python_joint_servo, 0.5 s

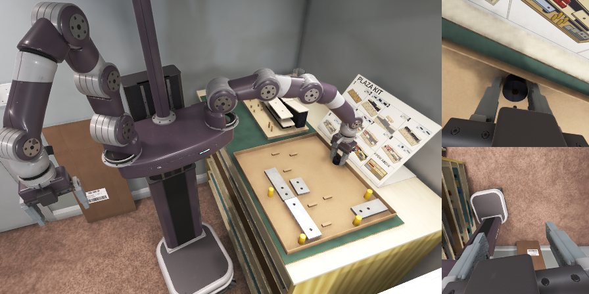R joints 44 -3 9 127 0 47 -44, 249 -369 351, 0 0 -100, 0 -100 0, 94. L joints 68 79 9 45 0 47 24, 259 690 39, 0 0 -100, 100 5 0, 45. Torso joints 944. Base. Camera 802 -196 919, -67 34 -66, 47 88 -2
right.servo_j([0.770, -0.060, 0.165, 2.225, 0.000, 0.813, -0.770])
right.gripper.move(0.094)
left.servo_j([1.194, 1.387, 0.152, 0.781, 0.005, 0.824, 0.426])
left.gripper.move(0.045)
torso.move(0.944)
base.move(0.000, 0.000, 0.000)

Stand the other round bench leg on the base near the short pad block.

right.servo_j([0.769, -0.060, 0.165, 2.225, 0.000, 0.813, -0.769])
left.servo_j([1.193, 1.394, 0.148, 0.773, 0.005, 0.829, 0.427])
left.gripper.move(0.000)
